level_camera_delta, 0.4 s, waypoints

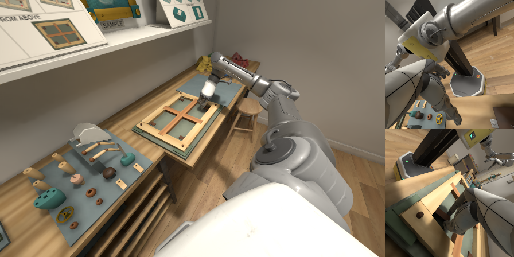R 60 465 638, -32 94 11, -37 -2 -93, 5, tips 16 36 134, 17 66 135, 7 48 68, -11 46 60. L -440 282 -107, 0 100 0, -99 0 12, 104, tips 9 10 133, 25 -112 135, 6 -113 135, -11 -113 131. Base. Head -38 46. Camera 501, 0 72 69, 100 0 0

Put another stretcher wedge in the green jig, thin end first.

R506500498500500500495t502516495i502485494m500500500r500500500 L500500500500500500500 B500500500
